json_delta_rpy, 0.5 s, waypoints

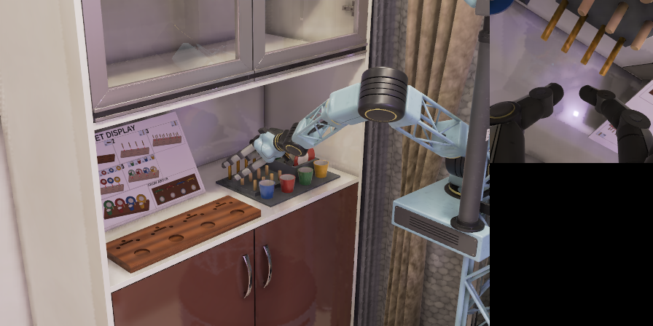R 727 320 152, 93 -6 -36, -13 88 -46, 19, tips 0 -22 176, 30 125 157, 0 20 178, -30 125 156. Camera -949 1700 970, 72 -58 -37, -63 -77 -1

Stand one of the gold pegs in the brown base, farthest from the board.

{"arm": {"position": {"x": 22.7, "y": 9.5, "z": -14.0}, "rotation": {"roll": 14.9, "pitch": 7.2, "yaw": -28.4}, "thumb": {"thumb_x": 0.0, "thumb_y": -0.5, "thumb_z": 0.1}, "index": {"index_x": 0.0, "index_y": -0.1, "index_z": 0.1}, "middle": {"middle_x": 0.0, "middle_y": -0.1, "middle_z": 0.2}, "ring": {"ring_x": 0.0, "ring_y": -0.1, "ring_z": 0.1}}}
